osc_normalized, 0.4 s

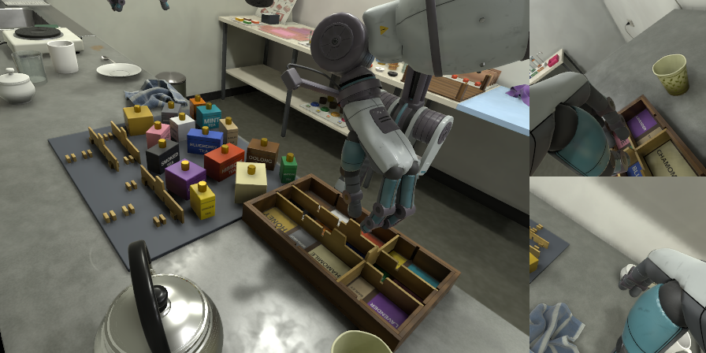R 590 -571 1164, 0 0 -100, 100 0 0, 119, tips 21 -14 152, 30 130 154, 6 130 155. L 633 299 1018, 3 9 -100, -9 -99 -10, 14, tips 21 -41 153, 34 -75 155, 9 -75 154. Base. Camera 1030 478 1339, -57 -59 -56, -76 64 10

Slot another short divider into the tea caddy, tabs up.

[0.000, 0.000, 0.000, 0.000, 0.000, 0.000, -1.00, 0.000, 0.000, 0.000, 0.000, 0.000, 0.000, 0.000, 0.000, 0.000, 0.204, -0.518, 0.026, 0.001, 0.006, -0.328, 0.77, 0.000, 0.000, 0.000, 0.000, 0.000, 0.000, 0.000, 0.000, 0.000, 0.000, 0.000, 0.000]
